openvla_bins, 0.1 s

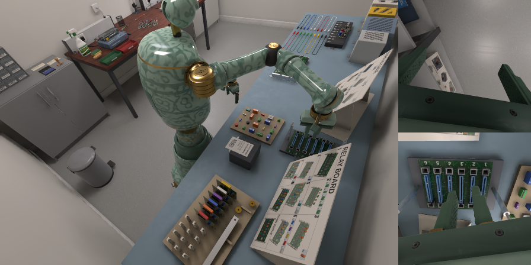R 467 9 833, 15 63 76, -94 -15 31, 22. L 244 -259 1457, 15 63 77, -42 -66 62, 110. Base. Camera 1697, -15 -62 -77

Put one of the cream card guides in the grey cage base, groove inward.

112 135 119 127 121 120 51 128 128 128 128 128 128 255 128 128 128
